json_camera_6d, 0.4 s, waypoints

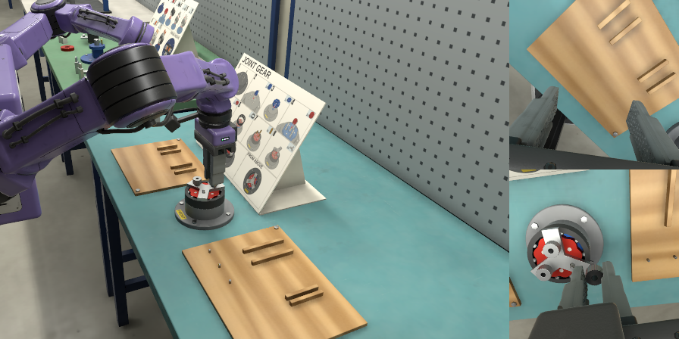R -87 13 1027, -5 88 48, 51 44 -74, 20. L -296 -138 1248, -6 87 48, 92 23 -32, 76. Base. Camera 1490, 6 -87 -48
{"right": {"position": [-0.087, 0.013, 1.027], "rotation": [0.861, -0.207, 0.465, 0.507, 0.435, -0.744], "gripper": 0.020}, "left": {"position": [-0.296, -0.138, 1.248], "rotation": [0.389, -0.426, 0.817, 0.919, 0.235, -0.316], "gripper": 0.076}, "base": [0.000, 0.000, 0.000]}

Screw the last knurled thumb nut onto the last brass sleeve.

{"right": {"position": [-0.112, 0.019, 1.058], "rotation": [0.736, -0.288, 0.612, 0.675, 0.387, -0.629], "gripper": 0.010}, "left": {"position": [-0.295, -0.138, 1.248], "rotation": [0.389, -0.426, 0.817, 0.919, 0.234, -0.316], "gripper": 0.076}, "base": [0.000, 0.000, 0.000]}
